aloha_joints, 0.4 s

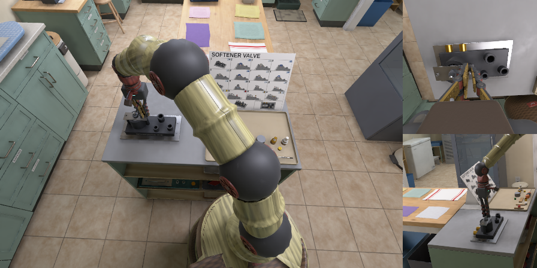R joints -21 29 23 73 0 54 44, 661 247 124, 0 0 -100, -38 -92 0, 8. Torso joints 266. Camera 44 174 861, 49 -17 -86, -32 -95 0
[-0.371, 0.508, 0.409, 1.281, 0.004, 0.937, 0.763, 0.06, 0.266]

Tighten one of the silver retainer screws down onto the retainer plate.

[-0.368, 0.500, 0.415, 1.291, -0.001, 0.936, 1.713, 0.06, 0.266]
